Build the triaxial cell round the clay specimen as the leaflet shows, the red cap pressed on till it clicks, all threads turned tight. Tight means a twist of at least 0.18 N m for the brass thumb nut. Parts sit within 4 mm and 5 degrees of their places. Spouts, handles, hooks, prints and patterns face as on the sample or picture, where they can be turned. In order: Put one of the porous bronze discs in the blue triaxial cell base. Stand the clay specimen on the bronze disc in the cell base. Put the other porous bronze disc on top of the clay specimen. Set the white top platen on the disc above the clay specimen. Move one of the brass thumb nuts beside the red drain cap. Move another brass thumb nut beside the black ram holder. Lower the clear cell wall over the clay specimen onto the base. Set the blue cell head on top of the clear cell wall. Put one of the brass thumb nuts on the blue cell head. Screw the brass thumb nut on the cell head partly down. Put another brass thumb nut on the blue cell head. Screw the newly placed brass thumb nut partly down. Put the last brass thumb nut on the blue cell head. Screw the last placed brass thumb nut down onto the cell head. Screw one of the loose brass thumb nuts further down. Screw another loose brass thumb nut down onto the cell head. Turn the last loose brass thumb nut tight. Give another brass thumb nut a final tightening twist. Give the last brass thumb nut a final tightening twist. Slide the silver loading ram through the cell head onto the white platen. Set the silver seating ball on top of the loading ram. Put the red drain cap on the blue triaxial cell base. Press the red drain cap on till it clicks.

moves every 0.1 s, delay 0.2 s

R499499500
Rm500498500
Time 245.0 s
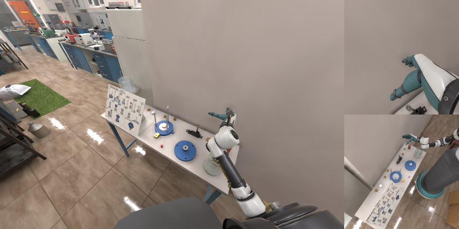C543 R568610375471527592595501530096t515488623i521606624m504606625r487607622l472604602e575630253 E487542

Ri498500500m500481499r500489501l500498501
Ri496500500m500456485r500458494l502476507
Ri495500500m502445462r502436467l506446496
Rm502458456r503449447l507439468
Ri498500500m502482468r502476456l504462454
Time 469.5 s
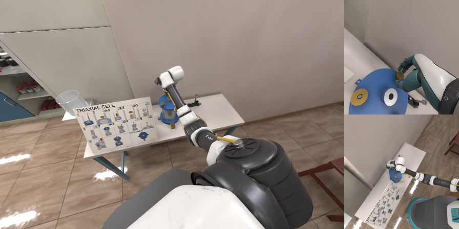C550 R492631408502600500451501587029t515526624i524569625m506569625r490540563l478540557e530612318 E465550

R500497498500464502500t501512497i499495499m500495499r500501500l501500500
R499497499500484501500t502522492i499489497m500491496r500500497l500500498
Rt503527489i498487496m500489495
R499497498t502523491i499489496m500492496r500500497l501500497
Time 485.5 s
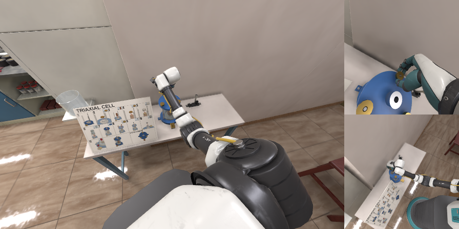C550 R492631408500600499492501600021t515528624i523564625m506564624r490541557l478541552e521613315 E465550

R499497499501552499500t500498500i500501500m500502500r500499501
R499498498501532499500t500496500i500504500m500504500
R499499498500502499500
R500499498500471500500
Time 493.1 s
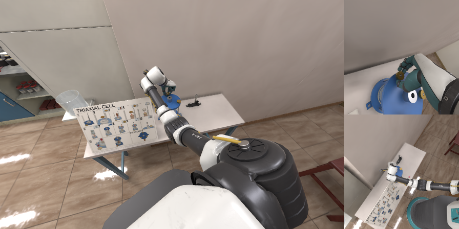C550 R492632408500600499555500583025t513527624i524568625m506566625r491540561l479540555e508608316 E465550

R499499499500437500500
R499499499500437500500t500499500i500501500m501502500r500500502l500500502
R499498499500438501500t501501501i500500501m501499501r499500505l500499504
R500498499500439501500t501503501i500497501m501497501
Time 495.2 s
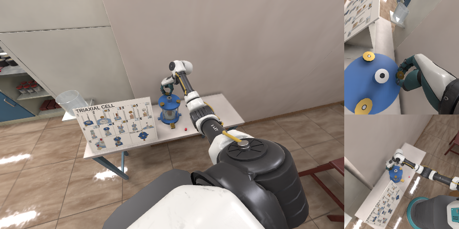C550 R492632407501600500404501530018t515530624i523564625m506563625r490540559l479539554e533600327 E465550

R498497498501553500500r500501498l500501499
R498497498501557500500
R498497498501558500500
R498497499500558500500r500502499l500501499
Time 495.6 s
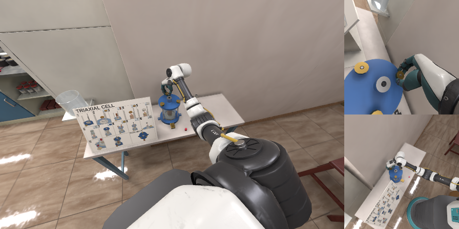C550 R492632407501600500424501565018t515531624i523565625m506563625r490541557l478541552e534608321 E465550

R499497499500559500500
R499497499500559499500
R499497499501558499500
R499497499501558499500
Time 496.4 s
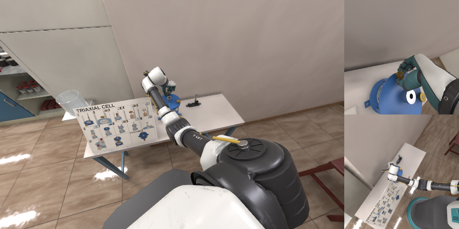C550 R492632408500600499560501580018t514531624i523564625m506563625r490543556l478542551e506606317 E465550

hold
R500496498500501500500t509536483m499481491
hold
hold
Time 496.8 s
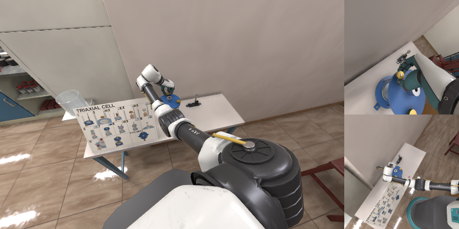C550 R492632407500600500584500554018t512531624i523564625m506564625r490543556l478542551e500599320 E465550

Rt505523492i499488497m500488495
Rt500504499i500498499m500498499
Rt499498500i500502500m500502500
Rt500497500i499504500m500503500
Rt500492500i499507500m500507500r500499501l500499501
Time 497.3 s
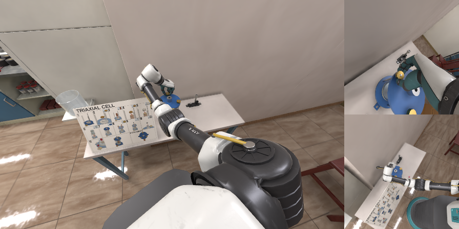C550 R492632407500600499584500554019t513530624i524565625m506564626r490543556l478542551e500598320 E465550

Rt501493500i500507500r500499502
Rt502496500i500502500m500503500r500498506l501498505
Rr500499504l501499504
Rt501501500l501499506
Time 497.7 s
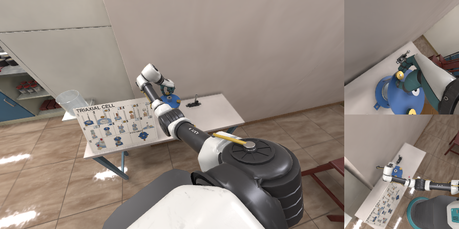C550 R492631408500600499585500553033t513523624i523572625m506571626r490542557l478541551e500598321 E465550

Rr500498503
R500498498500493500500r500498503l500499504
R500498498500474500500r500499503l500500502
R500498498500456500500l500500501
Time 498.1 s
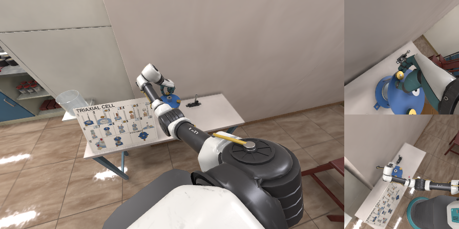C550 R492631408500600499585500553033t515523624i523571625m506571626r490540561l479540557e500598320 E465550

R501498498500445500500r500501501
R501498499501441500500r500501501
R500498499501438500500r500501501
R500498499500437500500r500500501
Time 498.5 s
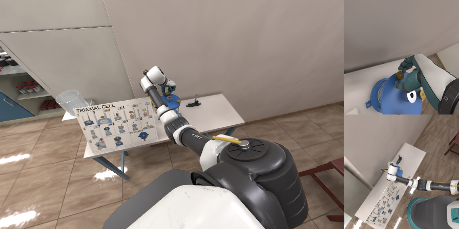C550 R492631408500600499551501586033t515523624i523571625m506571626r490539564l478539559e508608316 E465550

R500498499500437501500
R500498499500438501500
R499498498500438501500
R499498498500440501500t500504500i500495500m500495500
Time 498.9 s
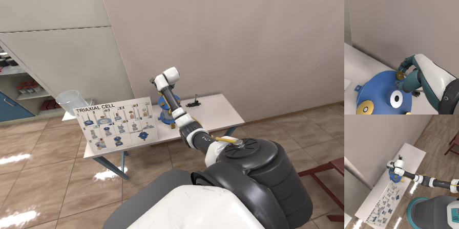C550 R492631408502600500472501596033t515523624i523571625m506571626r491540566l478539559e525613316 E465550

R500498499499443501500t500505500m500494500
R500497499499446501500i500495500m500494500
R500497499500457501500t500501500i500495500m500494500
R499497499500476501500t499499500i500495500m500494500
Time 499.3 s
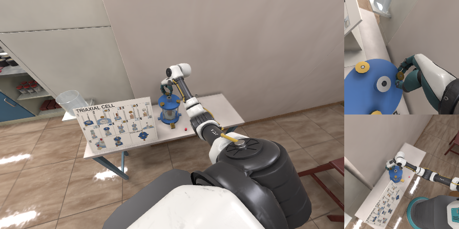C550 R491631408501600501412501548027t515526624i523567625m506567626r491540566l478539559e534605324 E465550

R500498498i500495500m500494500
Rt500509498i500497499m500497498
Rt502526492i499491496m500492495r499501498l500500498
R501498498500504500500t504538484i498485493m499485491r500500497l501500497
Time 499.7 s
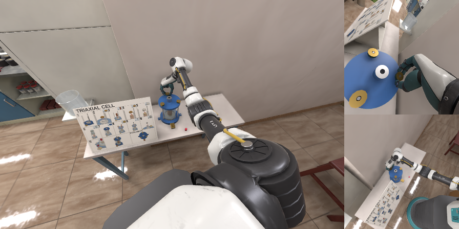C550 R491631408500600501401500511023t516524625i524563626m506561626r491540566l478539559e531595331 E465550

R500497498500520500500t504538483i497482493m499482491
R500497498500539499500i497481493r500500497l501501497
R499497498500552499500m500482491r500500497
R499497498501557500500i496480493l500500498
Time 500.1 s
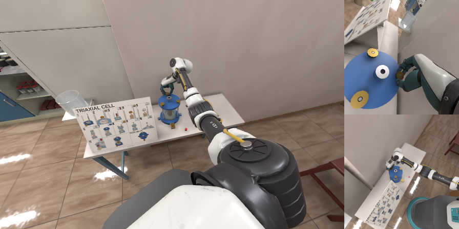C550 R492631407500600500402500519018t515529624i524563625m505561625r490540563l479539557e532598329 E465550

R499497499501559500500t508536484r500500497l500500498
R500497499500562500500
R500497499500563500500t512536484i497482493m500480490r500501497l500501498
R501497499500563499500t517536483i498484493l500501498
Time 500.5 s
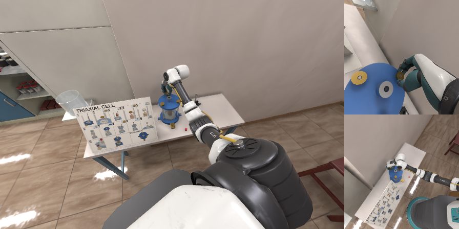C550 R491631407501600500438500578018t510529623i523562625m505562625r490540560l479540554e532610319 E465550

R501498498500480500500t523536484i498486494m497477489
Rt526535484i497488495m494476488r499501499l500501499
Rt527537483i497490495m493475487l500501499
hold
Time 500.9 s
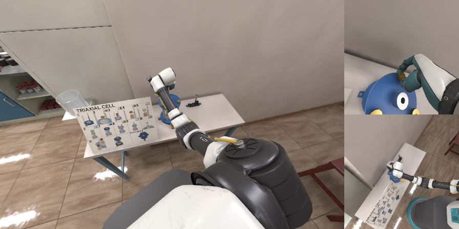C550 R491632408500600498497502600014t501531622i524556623m512564625r491541557l478541552e520613315 E465550

R500499499500499499500t518537482i496483493m501477489r500502499
R497498498500501500500
hold
hold
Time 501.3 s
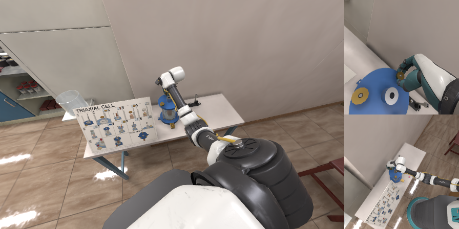C550 R491631407500600499457500590018t512529624i524560625m506564626r490542556l478542551e528612317 E465550

hold
Rt515534485i498486494m500480490
Rt507516495i499493497m500491496
Rt500499500i500501500m500501500
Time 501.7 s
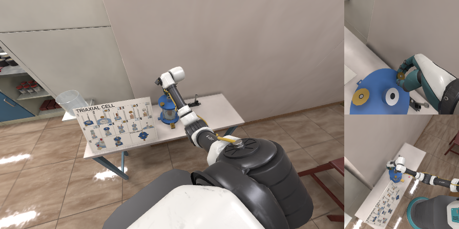C550 R491631407499600499457500590017t513529624i523560625m505563626r490543556l478542551e528612317 E465550

Rt500497500i500503500m500502500
R500498499t501496500i500504500m500504500
Rt502492500i500510500m500508499r500499502l500499501
Rt502494500m501508499r500498506l501498505
Rt501497501i500506501m501504500r500499504l500498504
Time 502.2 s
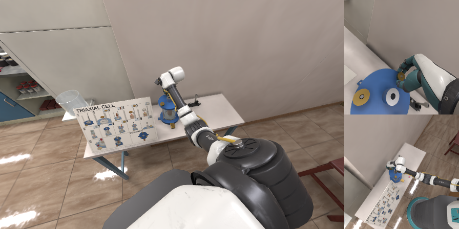C550 R491631407499600499458500591023t513526624i523563625m505566626r490543556l478542551e528613317 E465550

Rm501500500r500497504l501498504
Rt501501500r500498504l501498503
R500498499500499499500
R501497499l500500502
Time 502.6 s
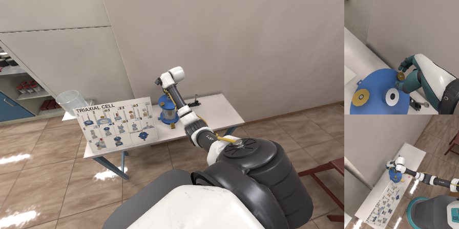C550 R491631407499600499458500591036t514521624i523571625m506573625r490541561l478540555e528612317 E465550

R502496500501499499500r500500502
Rl500500501
Rr500501501l500500501
Rr500501501
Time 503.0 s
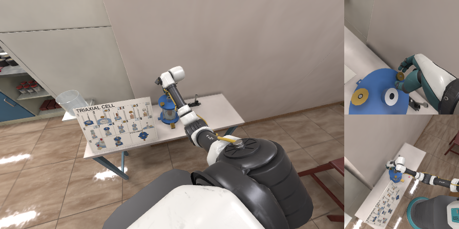C550 R491631408500600499457501590035t515522624i523571626m506572625r490539564l479539558e528612317 E465550

Rl500501501
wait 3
R500498498
hold
hold
R500498498
hold
hold
R500482498
R502468497500499500500
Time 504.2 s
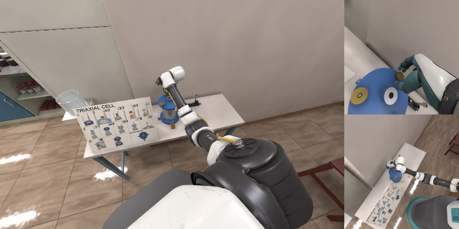C550 R492631408500600500457500590035t515522624i523571626m506572625r490540566l478539560e529612317 E465550

R511465492500494500500
R522477484500487500500
R530491477500482500500
R532500473500480500500
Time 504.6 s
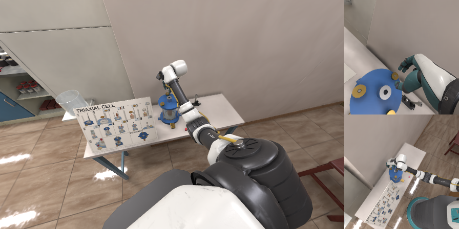C550 R494622406501600500453500588035t515522624i523571626m506572625r490540566l478539560e530610319 E465550

R529506470500480500500
R524508469500481501500
R517511470499483501500
R513515475499486500500t500504500i500494500m500495500
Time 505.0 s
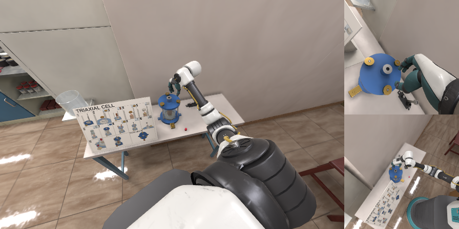C550 R505622397501600501432500573035t515522624i523571626m506572625r490540566l478539560e553609317 E465550

R507518484499491500500
R503519492m500495500
R500512497t500503500m500496500
R500505499t500503500i500499500
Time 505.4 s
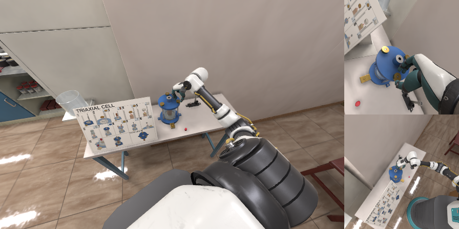C550 R510628389501600500421500561027t515525624i523566626m506568625r490540566l478539560e571605312 E465550

Rt500503500
Rt500505499i500496499m500498499
Rt501516496i499491497m500493497r500500497l501500497
Rt501516495i499490497m500492497
Rt501517495i499489497m500492497r500500497
R498499500t501515496i499490498m500493498r500500497l501500498
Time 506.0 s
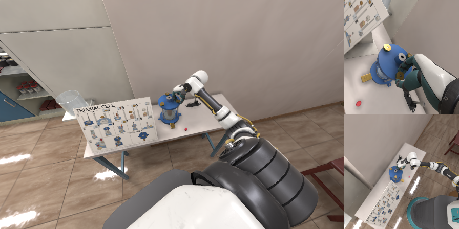C550 R510631388500600500421500561021t515528624i524564625m506564625r490540566l479539559e572605311 E465550

Rt501514496i499491498m500494498r500500497l500500498
Rt501513497i498492498r500500497l500500498
R499499499500499500500t501511497i499494498m500496499r500500497l500500498
Rt501508498i499495498m500498499l500501498
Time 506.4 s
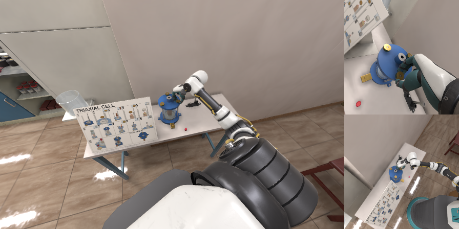C550 R510631389500600500421500561020t515528624i524563626m506563625r490540561l479539556e571606311 E465550

Rt501506499i499496499m500499500r500501497l500501498
R499499499500511500500t501504499i499497499m500499500r500501499
R499499499500531500500r499502500l500501500
R499499499500549500500t501505499
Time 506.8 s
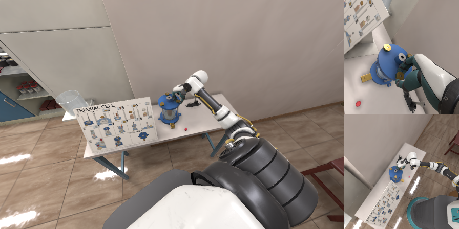C550 R510631389500600500421500561021t515527624i524563625m506563625r490540558l479540553e572605311 E465550

R499499500500557500500t501507498
R499499500500560499500t502510498i499495499m500497499r500501499l500500499
R499499500500562499500r500501498
R498499499500563499500t501507499i500497499m500498499r500500499l500500499
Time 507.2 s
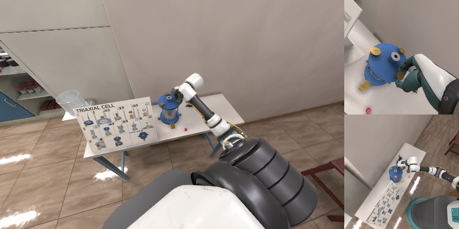C550 R510631389500600499461500592022t515527624i524563625m506564625r490542558l478541553e561615306 E465550

R498499499500563499500t500501500i500499500m500499500r500500501l500500501
R498499499500550498500t500498500i500502500m500502500r500499501
R499499499500510498500t501496500i500504500m500504500
R500499499500470499500t501496500i500504500
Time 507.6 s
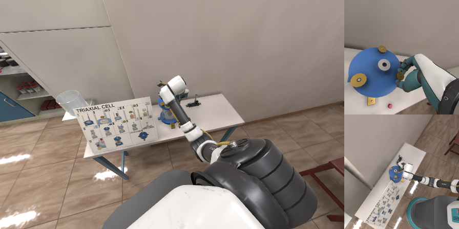C550 R510631389499600500541501591022t514526624i524563625m506564625r490542557l478541552e531623304 E465550

R502498498500447500500t501499500
R501497498500442500500i500504500m500503500r500500502l500500501
R500497498500441500500r500498503l501498503
R498498499500441501500t500505500i500497500m500496500r500499507l501498506
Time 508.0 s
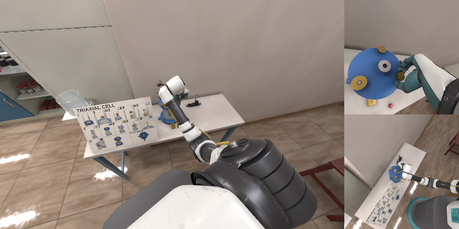C550 R511631389500600500526500597030t514523624i524567626m506568625r490542558l478541553e537623303 E465550

R498498498500441501500m500495500r500499506
R498498498500454501500t500505500
R499497499500492501500t500505499i499499499m500499499r500500501
R498498500500530501500t501513497i499495498m500496498r500501498l500501498
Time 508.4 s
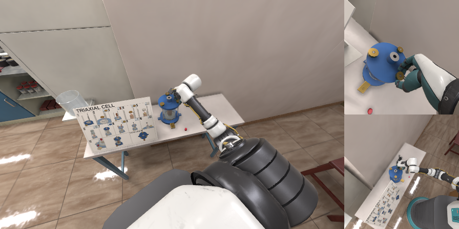C550 R510631389501600500451501587025t515526624i524566626m506566625r490540565l479539558e563614307 E465550

R498498499501553501500t501518494i499492497m499493496r500500497l501500497
R498497499501559500500t502520494i499492498r500500497l501501497
R498497500500559500500r500500497l501501498
R498497501500560499500t502512497i499495499m500496499r500500499l500500499
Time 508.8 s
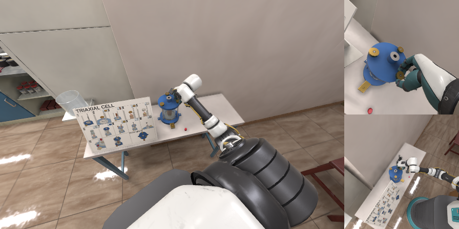C550 R510631388500600500467500594020t514529624i523564625m506564624r490541564l478540558e558617305 E465550

R498497500500559499500t501502500i500499500m500499500r500500501l500499501
R498497500500547499500t501498500i500502500m500502500
R499497500500508499500t501497500i500504500m500503500l500500501
R500498500500470499500
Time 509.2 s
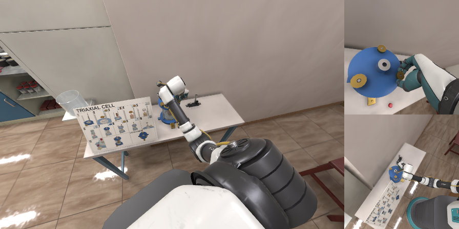C550 R510631389499600500543501590021t512529624i523565625m506564624r490540562l479540556e530623304 E465550

R501498499501447500500i500502500
R501497498501442500500
R500497498500441500500
R499498499500441500500t501500500i500497500m501497501r500500503l500500503
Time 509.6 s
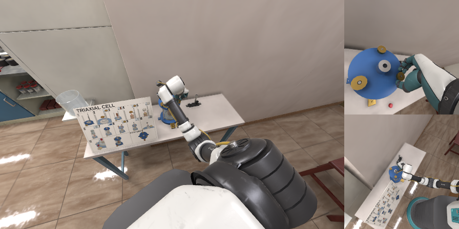C550 R511631389500600500526500597027t514525624i523568625m506567624r490540563l478539557e536623303 E465550

R499498499500441501500
R500498499500454501500t500501500i500499500m500500501
R500497499500492501500t501513497i500497499m500497498r500500499l501500499
R498498499500531501500t502526492i499490497m499490495r500500497l501500497
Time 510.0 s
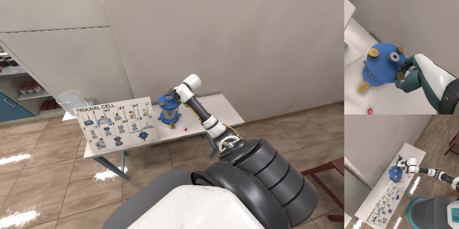C550 R510631389501600500451501587026t515525624i523566625m506565625r490540565l478539559e563614307 E465550

R497498499500554501500t504535486i498484495m499485493
R497497499500559500500t505532487r500500497l501500497
R498498500500560500500t506530488m500488495r500500497
R498498501500559499500t504520494i498491497m500492497r500500499l500500499
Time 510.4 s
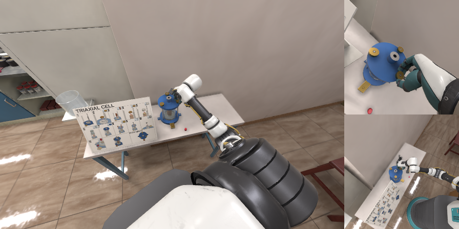C550 R510631388500600500467500594019t513530623i524564624m506563624r490540563l479539557e558617306 E465550

R498498500500559499500t501504499i500498499m500498499r500500501l500500501
R498497500500546499500t501498500i500502500m500501500
R499498500500509499500t502497500i500504500m500503500
R500498500500470499500t502497500r500500501
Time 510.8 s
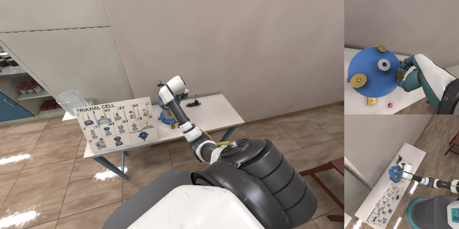C550 R510631389500600499542501591019t511529624i524564624m506563624r490540562l479539556e531623304 E465550

R501498499501447500500i500501500
R501497498501442500500
R500498498500441500500
R499498499500441500500t501499501i500498501m501498501r500500503l500500503
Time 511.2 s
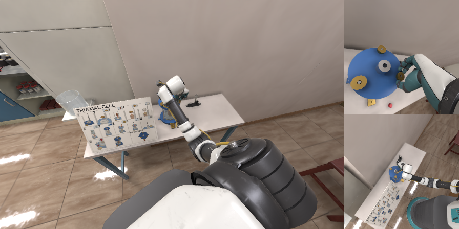C550 R511631389500600500526500597027t513526624i524568624m505566624r490540563l479539557e536623304 E465550

R499498499500442501500
R499497499500448501500t502501501i500502501m501502501
R500497499500467501500t502513497i499496498m500496498r500500499l500500499
Rt503525493i498489497m499490496r500500497l500500497
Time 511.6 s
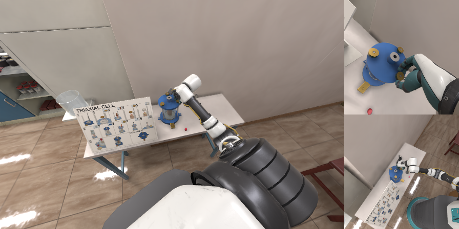C550 R510631389501600500451500587026t514524624i524566625m506565625r490540566l479539559e563614307 E465550

Rt503530489i498486496m499486495l501500497
Rt502527490i499489497m499489496r500500497l501501497
R499498500500501501500t501524492i499491497r500500497
R499498500500516500500t501520494i499493498m500492497l500500498
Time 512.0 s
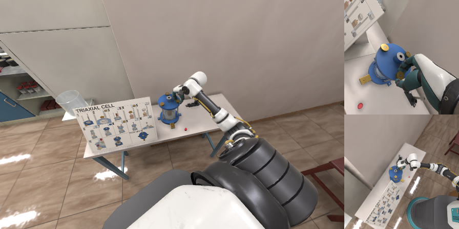C550 R510631388501600501428500569020t516529624i523563625m506563624r490540564l479539557e571607310 E465550

R499498500499536500500t500517495i499495499m500494498r500500497l500500498
R498498500500552500500t500513496i499496499m500495498l500500498
R498498500500558500500t500510498i500498500m500496499r500500497l500501498
R499498500500560499500t501507498i500499499m500497499l500501498
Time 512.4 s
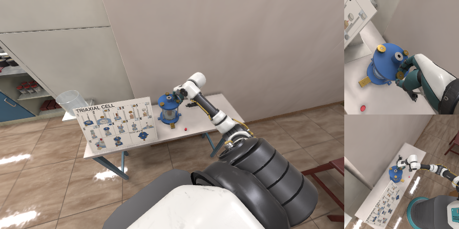C550 R510631388500600500442500582020t515529624i524563625m506564625r491540561l479540555e567611308 E465550

R499499500500560499500t501506499i500499500m500498500r500501499
R499499500500560499500t501503500i499500500m500499500l500499500
R499498499500558499500t501500500m500500499r500500501l500499501
R499498499499528499500t501498500i500503500m500502500
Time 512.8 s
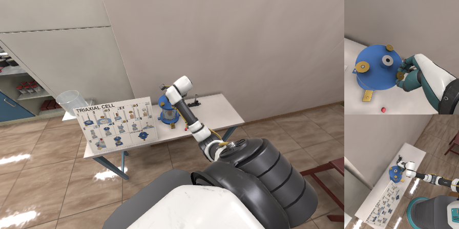C550 R510631389499600500514500599021t514527624i524563625m506564625r491540558l479541552e540623304 E465550

R499499499500488499500t501496500i500505500m500504500
R501499499500455499500t500496500
R502498497500444500500r500500501l500500501
R501497498500441500500t501499500i500502500m500501500r500500502l500500502
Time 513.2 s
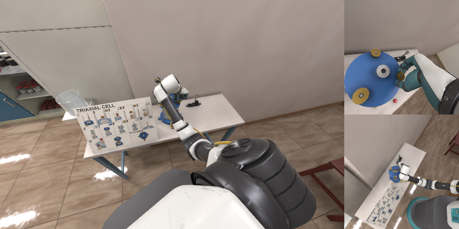C550 R510631389500600500551500586026t514525625i523566625m506567625r491540559l478540553e528622304 E465550

R499498498500441500500t501505500i501499500m500498500r499500506l501499506
R498498499500441501500t501506500i501497500m500496500r499500506
R498498498500442501500
R499497499500472501500t500503499i500501500m501500500
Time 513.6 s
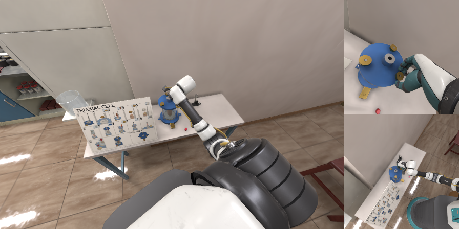C550 R510631389501600500478500598030t514524625i523569625m506569625r491540561l478540555e553619305 E465550

R499498500500514501500t500510497i499498499m500498498r500500499l500500499
R498499500500546501500t500518494i499494498m500494497r500500497l500500497
R497498500501557501500t502525491i499490497m499490496
R497497500501559500500t504531488i498488496m499488495r500500497
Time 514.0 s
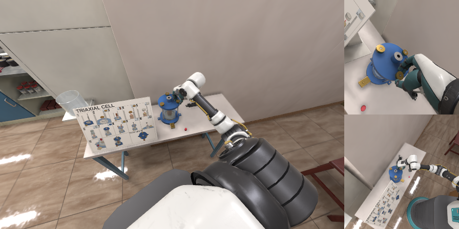C550 R510631389501600500443501582024t516527624i524567625m507566625r490540565l479539559e566612308 E465550

R498497501500560499500t505527490i498490497m499489496l501500498
R498497501500560499500t502512497i499496499m500495498l500500499
R498497501500558499500t501499500i501501500m501501500r500500501l500500501
R498497500500528499500t501497500i501503500m501503500
